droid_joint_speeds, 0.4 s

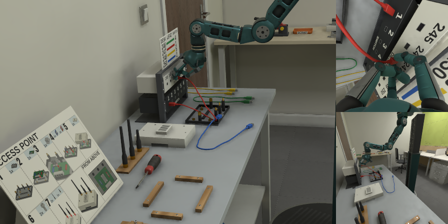R joints -31 30 72 1 -100 8, 571 277 954, 61 27 -74, 69 27 67, 23, tips 0 30 107, 12 7 148, -13 8 149. Torso joints 791. Base. Camera -857 1804 1556, 66 -67 -34, -73 -68 -8

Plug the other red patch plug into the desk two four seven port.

[-0.01, -0.12, 0.23, 0.00, -0.10, 0.01, 0.95, 0.000, -0.003, -0.005, 0.000, 0.000, 0.000, 0.000, 0.000, 0.000, 0.000, 0.000, 0.000, 0.000]
